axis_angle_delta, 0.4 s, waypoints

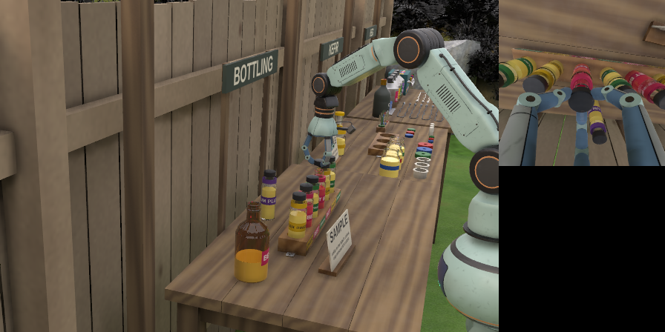R 503 -284 200, 1 0 -100, 38 93 0, 32, tips 0 -25 145, 20 12 144, -20 11 144. Base. Camera 117 1528 743, 31 -90 -30, -94 -34 4

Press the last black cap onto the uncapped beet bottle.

position: 0.0 0.0 -2.2; rotation: 0.16 -0.96 -0.24 0.1; gripper: 1.7; thumb: 0.0 2.7 -1.4; index: -3.1 -1.8 -2.1; middle: 3.1 -1.9 -2.2
base: 0.0 0.0 0.0
